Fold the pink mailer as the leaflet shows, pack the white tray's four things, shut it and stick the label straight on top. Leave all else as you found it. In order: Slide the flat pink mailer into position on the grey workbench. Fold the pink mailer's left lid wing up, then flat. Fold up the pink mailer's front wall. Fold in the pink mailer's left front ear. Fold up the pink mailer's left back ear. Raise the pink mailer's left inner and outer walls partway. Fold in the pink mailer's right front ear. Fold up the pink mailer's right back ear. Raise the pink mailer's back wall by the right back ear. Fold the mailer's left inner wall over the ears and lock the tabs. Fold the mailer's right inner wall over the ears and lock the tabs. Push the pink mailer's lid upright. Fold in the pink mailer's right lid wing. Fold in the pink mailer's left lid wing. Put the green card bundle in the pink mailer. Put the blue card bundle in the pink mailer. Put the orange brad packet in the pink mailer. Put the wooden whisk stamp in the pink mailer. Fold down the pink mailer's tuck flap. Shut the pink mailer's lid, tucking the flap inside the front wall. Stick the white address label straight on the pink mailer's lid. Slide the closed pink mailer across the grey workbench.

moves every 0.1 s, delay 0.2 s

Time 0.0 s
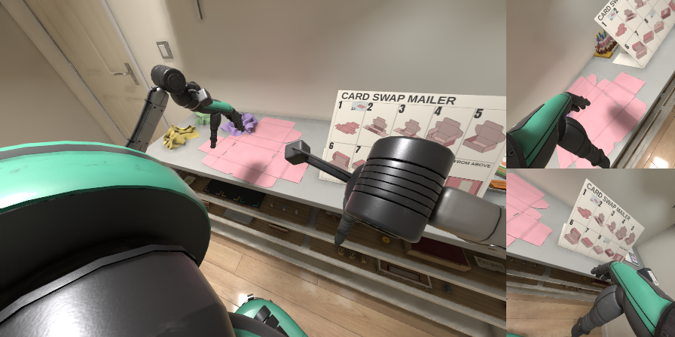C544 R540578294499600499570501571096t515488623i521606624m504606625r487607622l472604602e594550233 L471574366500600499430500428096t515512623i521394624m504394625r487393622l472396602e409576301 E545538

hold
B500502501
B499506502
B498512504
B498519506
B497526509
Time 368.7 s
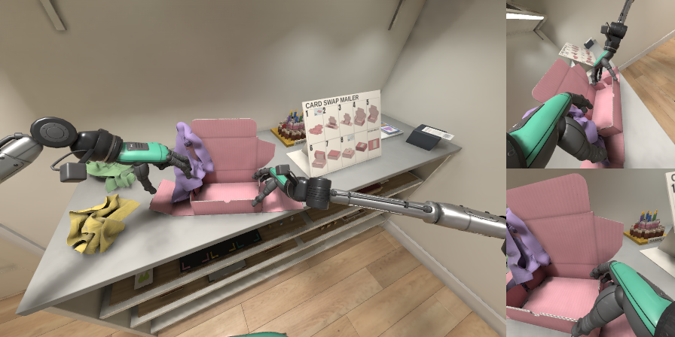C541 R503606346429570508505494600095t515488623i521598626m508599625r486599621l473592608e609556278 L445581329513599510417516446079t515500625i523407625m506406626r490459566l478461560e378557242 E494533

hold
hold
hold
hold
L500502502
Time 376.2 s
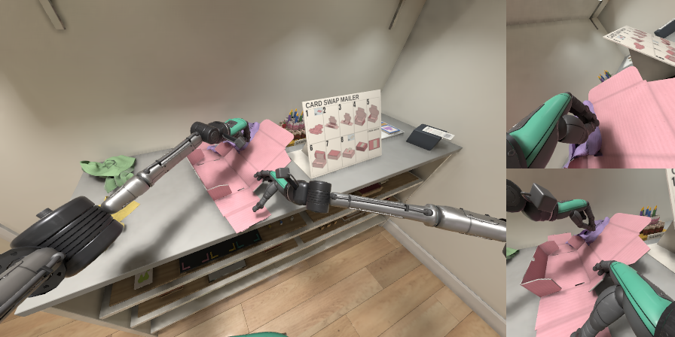C541 R503608344429570507506496600096t515479618i521614619m502613621r488615617l472612597e609557277 L494590396525586543455550426000t515452622i523451625m506453624r490457556l478458551e429566284 E494533

Rm500500501 L500499499
hold
hold
Rr502501499
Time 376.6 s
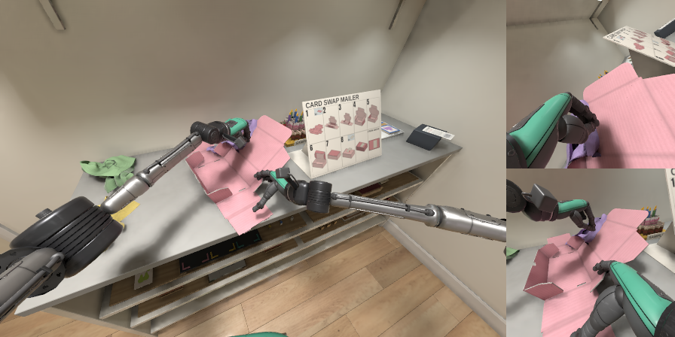C541 R503608343429570507506496600096t516480618i521614619m504615621r489616617l472612597e609556277 L494590395525586543455550426000t515452622i523451625m506453624r490457556l478458551e428566284 E494533

hold
Rm499498500r501501499
hold
R498495497 L496501495499501500500t505472483i495517491m499513491
R494488493r501501500 L487503486498504502500t502492495i499502497m500499497r500502502l500501501
R490481490 L476505477496507503500t500520503i501482502m500485501r500502506l501502504
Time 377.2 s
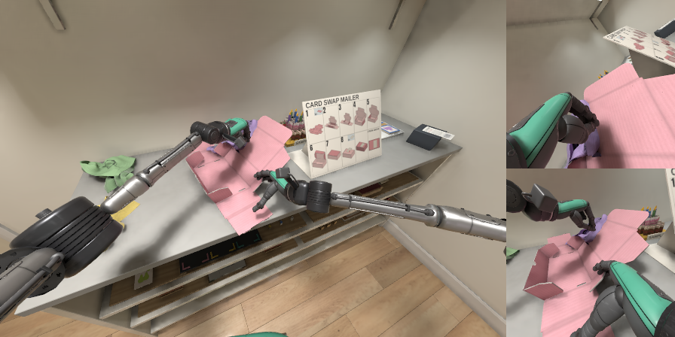C541 R502607343429570507505496600096t515480618i521614619m504614621r488616616l472612597e609556276 L494590395526587543455550426000t515452622i524451625m506453623r490457556l478458551e428566284 E494533

R488478489r501500500 L467506468495509504500t500530503i501475501m501475502r500502508l501502505
R489474489 L463507462494511505500i501482501l500501503e455499479
R491468489m499500500 L461506459494512505500i499490499m500486501r500500504l500500502
R495466492501497498500 L461506458493513506500l500500502
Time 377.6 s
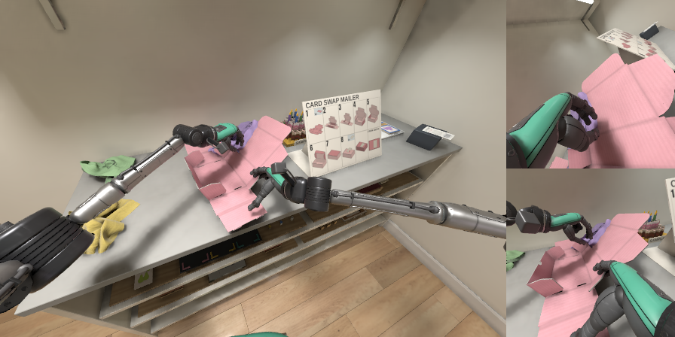C541 R498598339429570507506496600096t515480618i521614619m504614621r488615617l472612597e609554278 L482593383525590535444543429032t515476624i525428626m506430625r490460564l478460556e413567277 E494533

R500471499503491493500r501501500 L461505458493513506500m500498500
R504479506505486490500e502476504 L462507459493513505500l500500502
R506488510506484489500e501478504 L462509461493512505500
R507494512506484489500e500482504 L466511467494511505500
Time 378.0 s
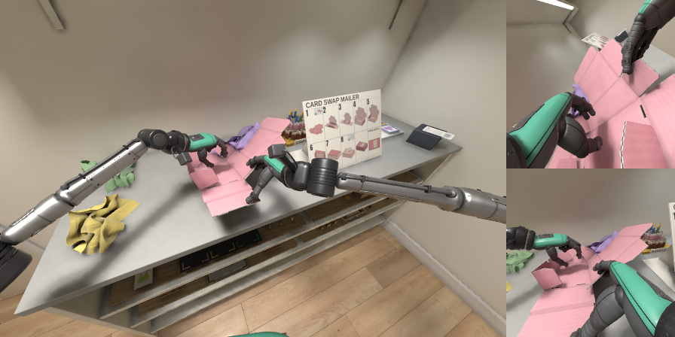C541 R498587338435576502494492600096t516480618i521614619m504615621r487614617l472612597e610547279 L465596365522595523429532437041t515481624i524425625m506425625r490460566l478460558e398566266 E494533

R508497512506484489500r502503499 L474513475495508504500l501501501
R508497513506484488500 L484516485496505502500
R508497513506484488500 L494519494498503501500t499502500
R508498512506484488500 L501521500
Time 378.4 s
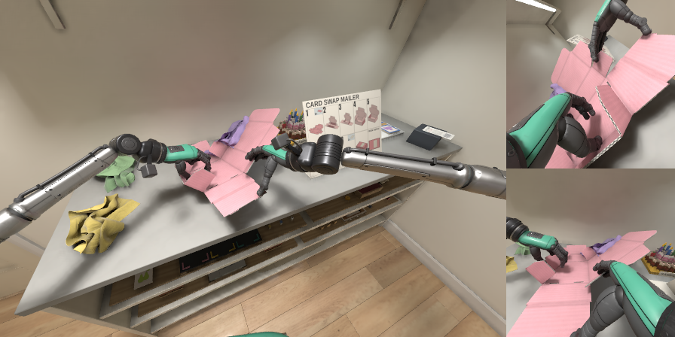C541 R501586343448585495470487595096t516480618i521614619m504615621r488615617l472612597e609540281 L454601354519597515421524444040t515480624i524425625m506425625r490460566l479461559e391565259 E494533

R508498512506484488500 L504521503
R508498512506484488500 L503517502t500503501
R508497512506484488500m498499500r501501499 L502510501
R507497511506484488500 Lt500503501
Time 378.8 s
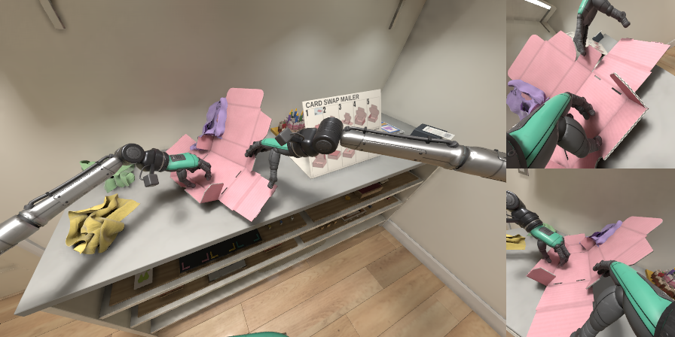C541 R505585348465593492447487584096t516480618i521614619m504615621r488615617l472612597e606537284 L455609355519597514420524445041t515480624i524425625m506425625r490460566l479461560e393568259 E494533

R507498511506484489500 L500499500t500502500
R507498511506484489500r501501499
R508498512507484488500
R507498511507484488500
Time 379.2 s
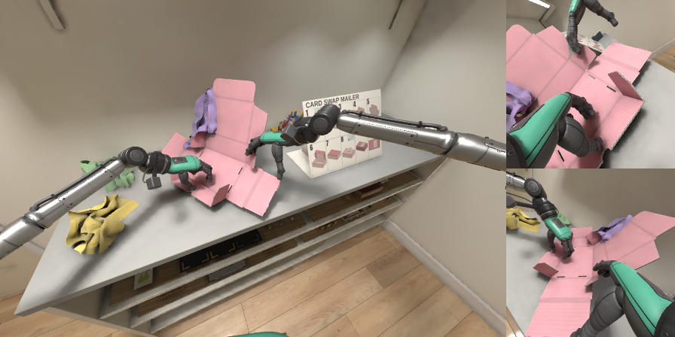C541 R509585352482598493427491568096t515480618i521614619m504615620r487615617l472612597e602536288 L455610355519597514420524445042t515482625i524425625m506425625r490460566l479461560e393569260 E494533

R507499511506484488500m499498501e488493509
R506499508505487490500m499497501
R503499505
Rr502503499 Lt501500500
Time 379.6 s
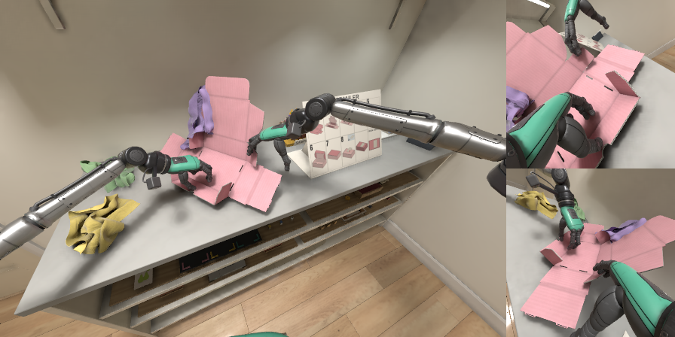C541 R512585357499600500413499550096t515480618i521614619m504616620r487614617l472612597e598534291 L455610355519597514420524445043t515483625i524425625m506425625r490460566l479461560e394569260 E494533

R500499500500500500500m498496501
hold
Rm498495501 Lt500499500
hold
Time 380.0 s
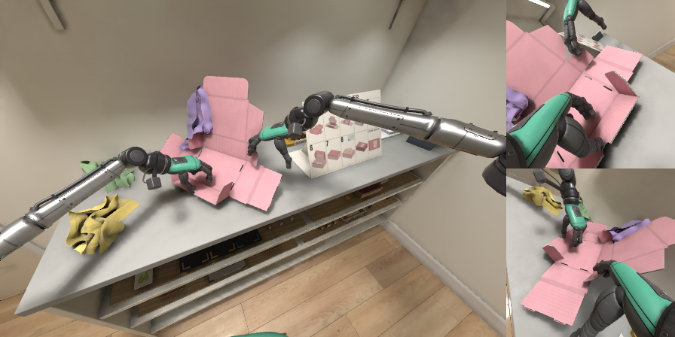C541 R512585358500600500413500549096t516480618i521614619m505616620r487614617l472612597e597534291 L455610355519597514420524445043t515483625i524425625m506425625r490460566l479461560e393569260 E494533

hold
Rm498495501r503503499
hold
Rm497494501
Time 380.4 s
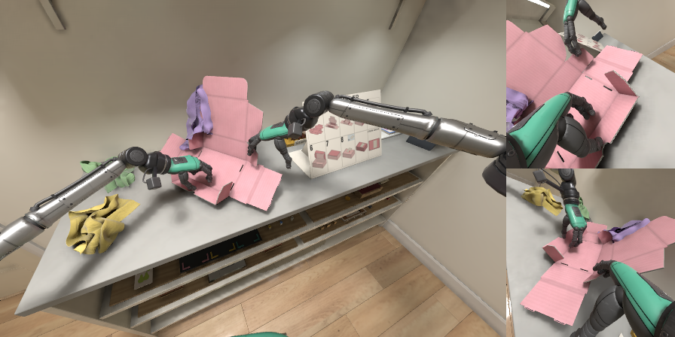C541 R512585358500600500413500549096t516480618i521614619m504615620r487614617l472612597e597534291 L455610355519597514420524445042t515482625i524425625m506425625r490460566l479461560e393569260 E494533

hold
Rr502504499
hold
hold
